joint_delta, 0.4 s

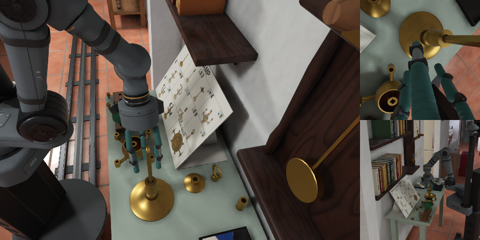R joints -12 -20 5 137 -43 49 16, 459 71 114, 17 -29 -94, 43 -84 34, 58. Torso joints 656. Base. Camera 617 -273 726, -13 65 -75, 97 25 5

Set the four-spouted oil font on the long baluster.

R495462452534729468395538
